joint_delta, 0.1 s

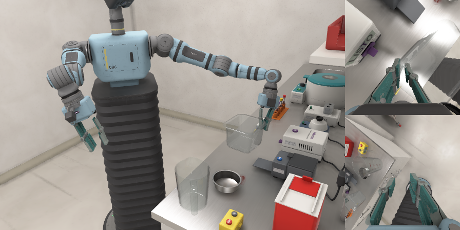R joints 79 -5 32 18 -103 -161, 586 -94 262, 9 32 -94, -14 -93 -33, 36. L joints 33 62 33 64 -90 -54, 324 613 97, 18 -22 -96, -13 -97 19, 10. Torso joints 487. Camera 1411 38 708, -90 13 -42, 16 99 -5

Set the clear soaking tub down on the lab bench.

R499500501500499500500 L491501512503503508529
